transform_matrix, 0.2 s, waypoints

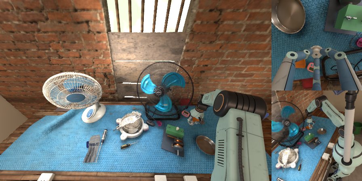R 531 -275 875, -1 0 -100, 67 74 0, 22, tips 0 -19 146, 16 9 146, -16 9 146. Base. Camera 57 211 1569, 80 1 -60, 1 -100 0
matrix: -0.739 0.673 -0.006 0.531 0.673 0.739 0.005 -0.275 0.008 -0.001 -1.000 0.875; gripper: 0.022; thumb: 0.000 -0.019 0.146; index: 0.016 0.009 0.146; middle: -0.016 0.009 0.146
base: 0.000 0.000 0.000

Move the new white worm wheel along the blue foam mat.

matrix: -0.739 0.673 -0.004 0.537 0.673 0.739 0.003 -0.310 0.005 0.000 -1.000 0.841; gripper: 0.006; thumb: 0.000 -0.009 0.141; index: 0.007 0.003 0.142; middle: -0.006 0.002 0.140
